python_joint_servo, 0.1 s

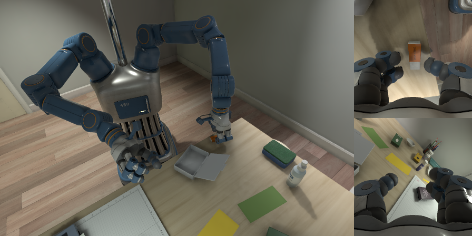R joints 28 85 70 76 38 -17 -75, 745 24 159, 79 55 -26, 59 -59 56, 50, tips 0 -37 116, 15 36 118, -15 35 118. L joints 38 63 49 68 112 -72 -159, 589 315 36, 3 0 -100, -100 -4 -3, 34, tips 0 29 108, 15 -27 109, -15 -28 110. Torso joints 74. Camera 1069 47 608, -73 16 -67, 27 96 -6
right.servo_j([0.489, 1.486, 1.218, 1.322, 0.663, -0.303, -1.305])
right.gripper.move(0.050)
right.move_thumb(0.000, -0.037, 0.116)
right.move_index(0.015, 0.036, 0.118)
right.move_middle(-0.015, 0.035, 0.118)
left.servo_j([0.662, 1.101, 0.855, 1.195, 1.956, -1.250, -2.781])
left.gripper.move(0.034)
left.move_thumb(0.000, 0.029, 0.108)
left.move_index(0.015, -0.027, 0.109)
left.move_middle(-0.015, -0.028, 0.110)
torso.move(0.074)

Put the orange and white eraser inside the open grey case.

right.move_index(0.015, 0.035, 0.118)
right.move_middle(-0.015, 0.036, 0.118)
left.servo_j([0.666, 1.122, 0.846, 1.198, 1.942, -1.230, -2.797])
left.gripper.move(0.030)
left.move_thumb(0.000, 0.027, 0.107)
left.move_middle(-0.015, -0.026, 0.109)
